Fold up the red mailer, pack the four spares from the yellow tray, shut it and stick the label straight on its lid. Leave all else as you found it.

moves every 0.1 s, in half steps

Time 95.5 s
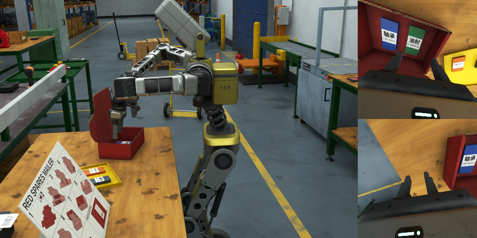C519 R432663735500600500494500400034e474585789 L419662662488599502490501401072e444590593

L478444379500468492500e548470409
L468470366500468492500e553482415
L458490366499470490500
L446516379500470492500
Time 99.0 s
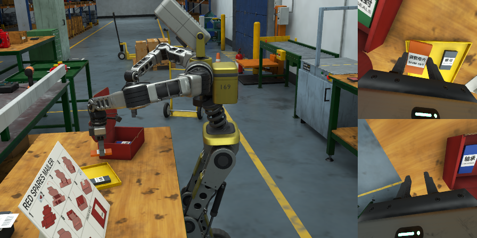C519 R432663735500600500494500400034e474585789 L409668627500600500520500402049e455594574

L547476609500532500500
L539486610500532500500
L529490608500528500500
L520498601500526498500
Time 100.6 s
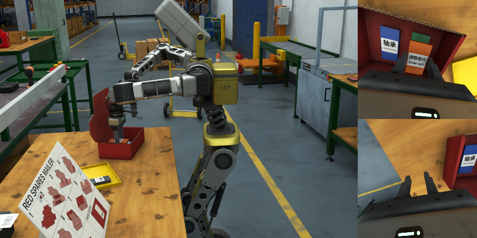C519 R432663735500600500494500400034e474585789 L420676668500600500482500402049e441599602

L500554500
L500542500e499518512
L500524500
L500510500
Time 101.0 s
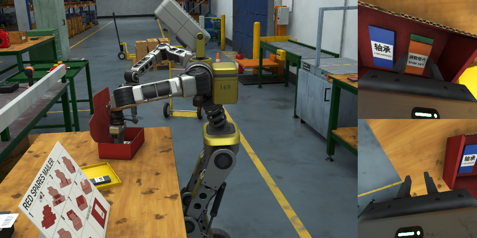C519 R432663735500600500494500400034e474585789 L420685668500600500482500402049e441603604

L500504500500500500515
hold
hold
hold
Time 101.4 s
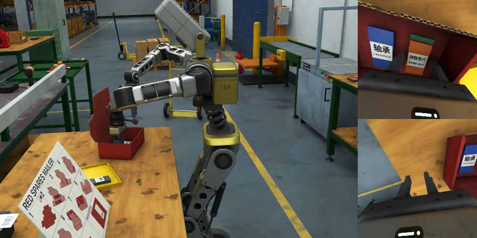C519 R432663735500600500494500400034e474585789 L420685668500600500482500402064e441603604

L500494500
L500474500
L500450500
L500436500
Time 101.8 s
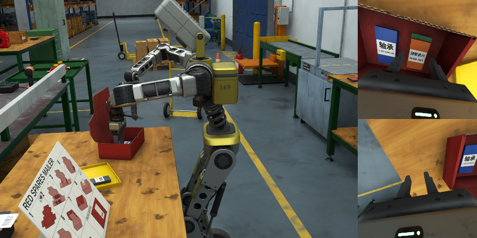C519 R432663735500600500494500400034e474585789 L420678668500600500482500402064e441601603

L498432494500500500503
Re500502500 L494426464500490500500e510454463
L486424431498482500500
L480440399500476500500
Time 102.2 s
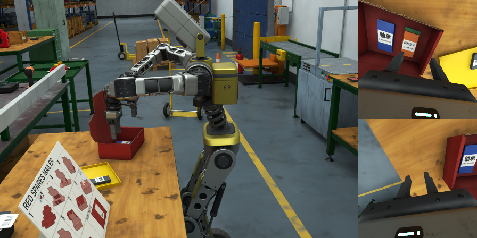C519 R432663735500600500494500400034e474585789 L418662658499600500491500400067e443592595

L476462377500474500500
L476480363500474498500
L477490361500474498500e559494414
L482500363498474500500e560494426
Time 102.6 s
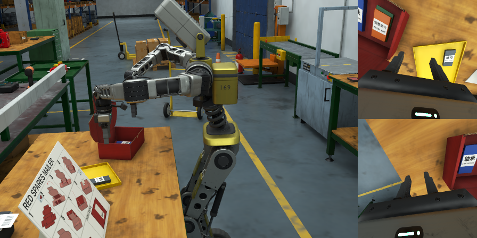C519 R432663735500600500494500400034e474585789 L413658628500600501511501401067e455589574

L482508367498474500500
L484518375500476500500
L489528384500478500500
L492540402498480500500
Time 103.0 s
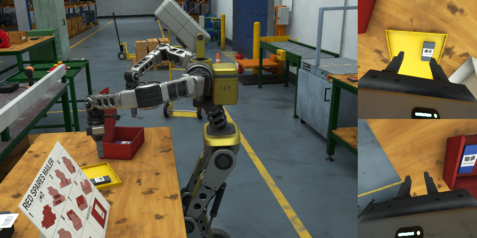C519 R432663735500600500494500400034e474586789 L410663602500600501528501404067e467592562

L493550424498482500500
L497554452498486500500e510512493
L500550474500488500500
L499530490
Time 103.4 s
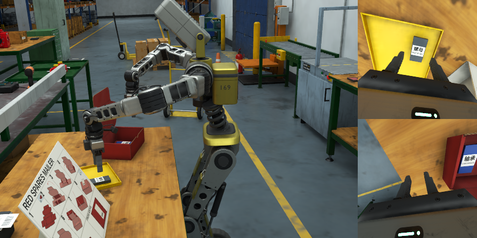C519 R432663735500600500494500400034e474585789 L410673593500600501538500407067e470595560

hold
hold
hold
hold
L500532500
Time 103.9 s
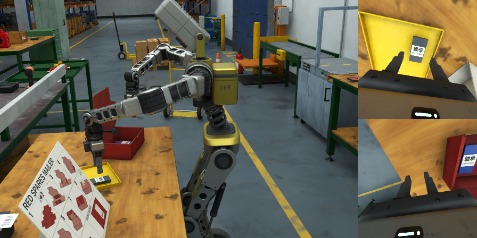C519 R432663735500600500494500400034e474585789 L409674593500600500538500407067e470596560

L500564500500498500500
L500566500
L500546500
L500526500
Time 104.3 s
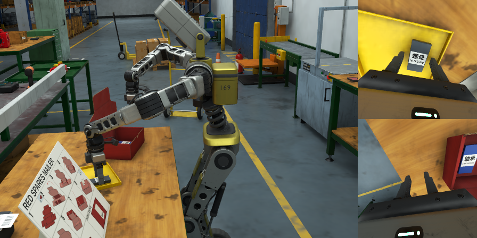C519 R432663735500600500494500400034e474585789 L410687593500600500539500408067e467600562

L500514500500500500460
L500506500500500500460
L500502500500500500460
L500500500500500500490
L500500500500500500490
L500500500500500502490
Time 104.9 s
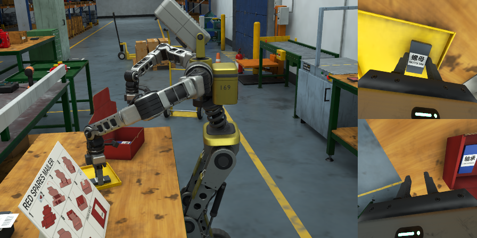C519 R432663735500600500494500400034e474585789 L409688593500600500539500408044e467601562

L500496500
L500482500500500500500
L500462506
L502438534500508500500e500470498
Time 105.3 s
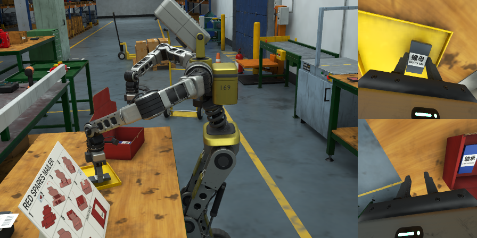C519 R432663735500600500494500400034e474585789 L409684593500600500538500408044e468600561

L504422566500516500500
L508428602498522498500
L512448626500524498500
L515466637500524500500e443486556
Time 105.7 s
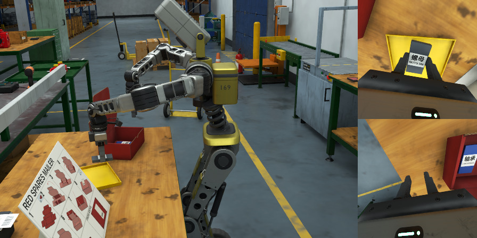C519 R432663735500600500494500400034e474585789 L411669613500600500524500403044e462594566

L519476641500522500500e438486570
L521482643500522500500e439492578
L523488641502524500500e443494586
L523490639502524500500
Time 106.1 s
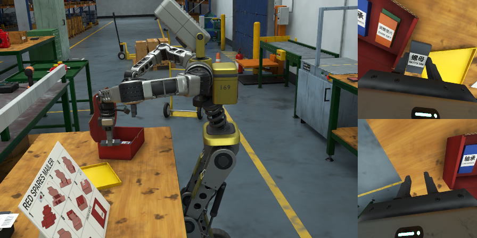C519 R432663735500600500494500400034e474585789 L415665644500600500507500400044e449592583

L522496633500522500500
L522496625502520500500
L523500615502518500500
L520502601502516500500e481500585
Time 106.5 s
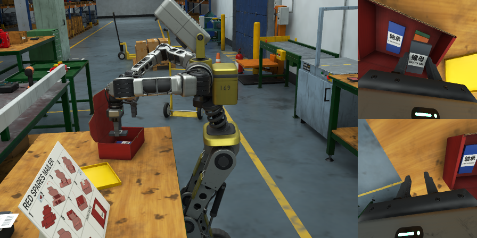C519 R432663735500600500494500400034e474586789 L420664671500600500492500400044e440593604

L518504589500514500500
L515506573500512500500
L513508555502510500500
L506504530502506502500
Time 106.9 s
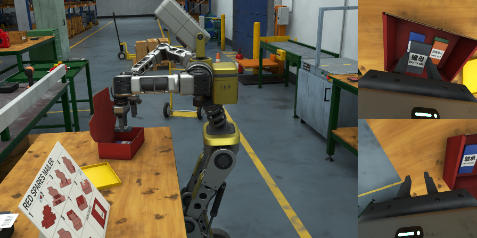C519 R432663735500600500494500400034e474585789 L424666688500600500482500402044e439594619

hold
L500500500
hold
L500506500
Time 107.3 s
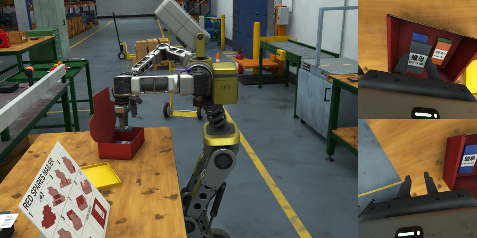C519 R432663735500600500494500400034e474585789 L424666689500600500481500402044e439595620

L500536500
L500568500
L500576500
L500564500
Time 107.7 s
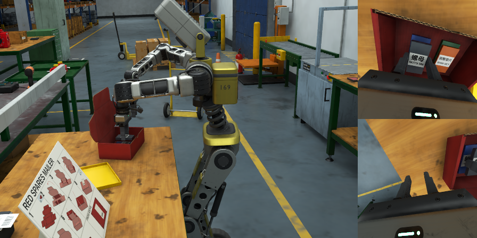C519 R432663735500600500494500400034e474585789 L424679689500600500482500402044e439601622

L500542500
L500524500e500508508
L500510500
L500502500500500500515
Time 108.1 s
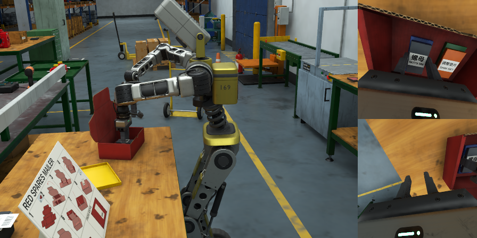C519 R432663735500600500494500400034e474585789 L424684689500600500481500402046e439604623

hold
hold
hold
L500496500
L500476500
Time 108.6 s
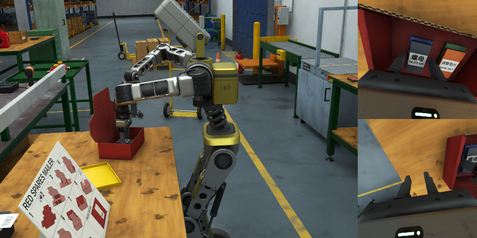C519 R432663735500600500494500400034e474585789 L424683689500600500482500402059e439604623

L500452500
L500440500
R500500496 L500440496500500500475
R496500472500504500500 L494440472
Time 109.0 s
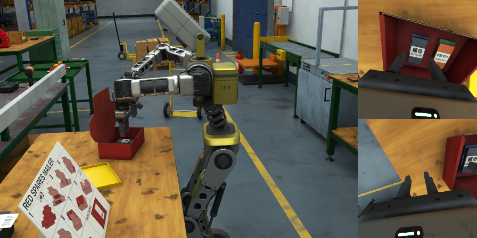C519 R432663734500600500493500400034e474585789 L424670688500600500481500402045e439598620

R493498446500508500500 L491440444
R492498434500508500500 L487456421e507462425
R494500434500508500500 L486476409
R492502436498508500500 L486492405
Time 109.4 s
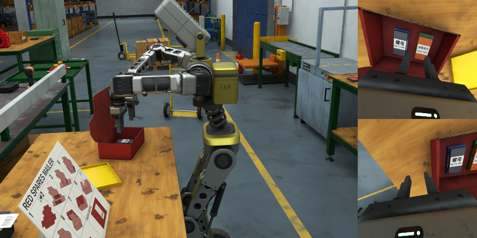C519 R430663721500600500487500401034e465585781 L421662671499600501482500402034e440591605

R492506436498508500500 L486502403
R492514438500508500500 L484514405
R493518444500508502500e467504452 L487524417
R496512466 L493520450
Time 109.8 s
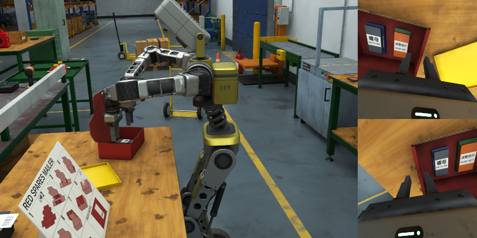C519 R428666708500600500481500402034e457586771 L418666652500600500482500402034e446593588

R499504488
L500500500
hold
R500506500 L500506500
